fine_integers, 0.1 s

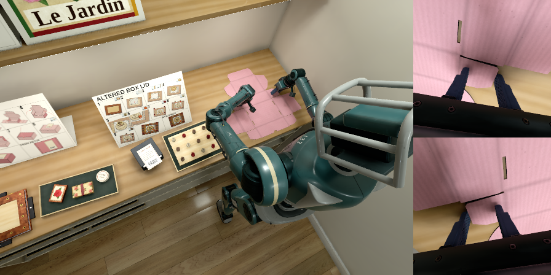R 598 -255 20, 19 11 -98, -18 98 8, 46. L 545 30 19, 21 -2 -98, -18 98 -6, 46. Base. Camera -33 469 1063, 36 -18 -91, -25 -96 9
59762,-25490,2019,-2532,29268,1453,4613,54469,2961,1940,-2805,29175,-592,4639,0,0,0

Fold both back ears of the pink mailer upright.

56820,-25674,1924,-2651,30010,1699,4456,51654,1895,1944,-2836,29876,-1053,4480,-10,8,1
